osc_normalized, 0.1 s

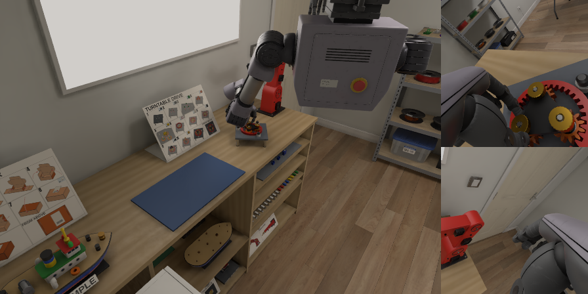R 622 38 644, 0 0 -100, 100 0 0, 96, tips 15 -12 123, 26 105 124, 5 106 125, -16 106 122, -40 102 103. L 493 313 100, 1 0 -100, -50 87 0, 10, tips 16 -29 124, 22 -63 125, 5 -45 63, -12 -42 56, -28 -40 51. Base. Camera -1000 219 891, 83 14 -54, 17 -99 0

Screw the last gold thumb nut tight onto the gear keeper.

[0.000, 0.000, 0.000, 0.000, 0.000, 0.000, -1.00, 0.000, 0.000, 0.000, 0.000, 0.000, 0.000, 0.000, 0.000, 0.000, 0.000, 0.000, 0.000, 0.000, 0.000, 0.000, 0.003, 0.000, 0.001, 0.004, 0.000, -0.040, 1.00, 0.000, 0.000, 0.000, 0.000, 0.000, 0.000, 0.000, 0.000, 0.000, 0.000, 0.000, 0.000, 0.000, 0.000, 0.000, 0.000, 0.000, 0.000]
